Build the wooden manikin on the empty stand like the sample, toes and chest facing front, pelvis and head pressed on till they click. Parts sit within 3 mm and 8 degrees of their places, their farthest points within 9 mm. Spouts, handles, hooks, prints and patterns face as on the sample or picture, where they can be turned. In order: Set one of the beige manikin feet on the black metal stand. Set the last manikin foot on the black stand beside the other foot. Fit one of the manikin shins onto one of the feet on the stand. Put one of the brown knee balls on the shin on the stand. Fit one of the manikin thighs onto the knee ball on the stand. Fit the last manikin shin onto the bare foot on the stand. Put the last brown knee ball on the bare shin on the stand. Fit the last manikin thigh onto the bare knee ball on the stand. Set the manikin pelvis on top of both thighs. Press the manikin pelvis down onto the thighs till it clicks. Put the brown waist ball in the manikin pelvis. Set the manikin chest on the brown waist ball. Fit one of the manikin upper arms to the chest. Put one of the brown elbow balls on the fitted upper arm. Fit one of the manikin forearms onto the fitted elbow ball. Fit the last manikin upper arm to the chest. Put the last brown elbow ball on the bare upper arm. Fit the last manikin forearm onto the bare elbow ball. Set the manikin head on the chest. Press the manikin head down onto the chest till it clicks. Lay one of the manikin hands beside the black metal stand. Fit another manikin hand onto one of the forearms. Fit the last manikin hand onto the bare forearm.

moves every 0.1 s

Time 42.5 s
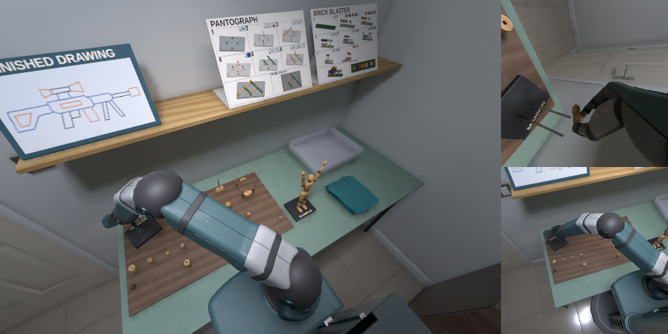C545 R359684355482574565408510463005t516532624i515562626m506544566e452578311 E472547

R500508500
R500504500500500500500
R501503500
R501503500
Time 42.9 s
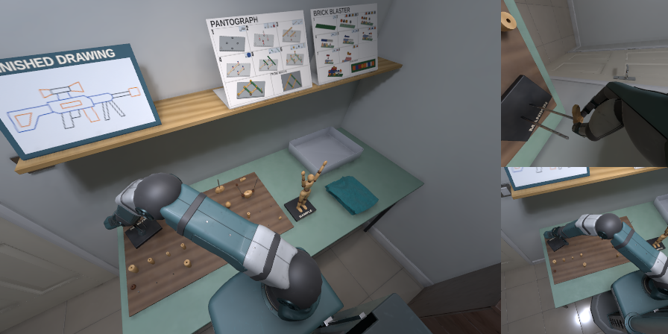C545 R359687355481574565408510463005t516532624i515562626m506544566e451580311 E472547

R500503500
R500502500
hold
hold
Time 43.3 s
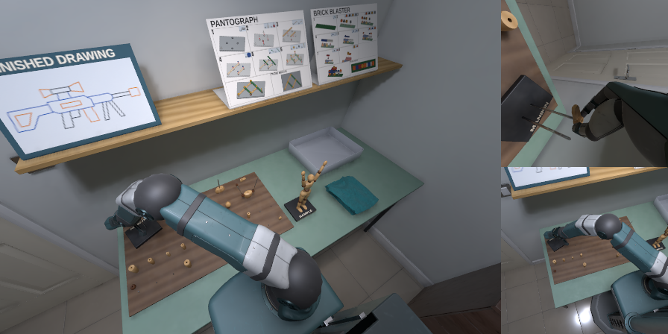C545 R359688355481574565408510463005t515532624i515562626m506544566e451580311 E472547

R500502500497502499500
R500506500495504499500
R501518500498502500500
R501528499501499501500
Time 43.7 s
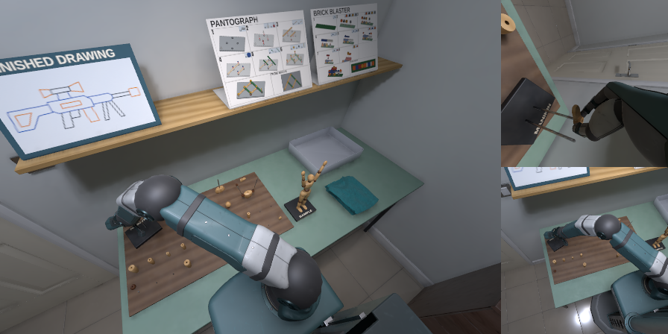C545 R359691355484576563407509465005t515533624i515562626m506544566e450583312 E472547

R501535499t501508498i501491498
R500536499t501509498i501490498m500500499
R500535499t502510497i502489497m500501498
R500534499t502511497i502488497
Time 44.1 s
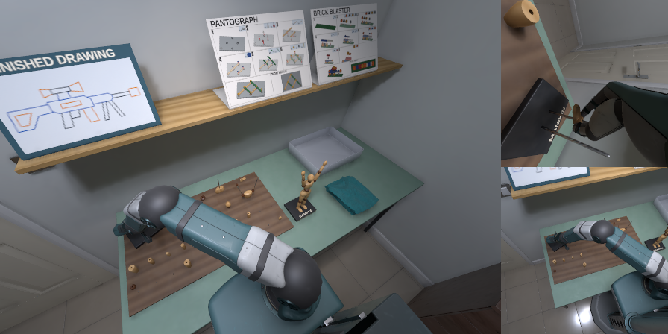C545 R359706355483575563407509464005t515533624i515562626m506544565e447594313 E472547

R501534499i502489497m500501498
R501533499i501488497
R501528499t501512496i502487496
R500520499m500500499
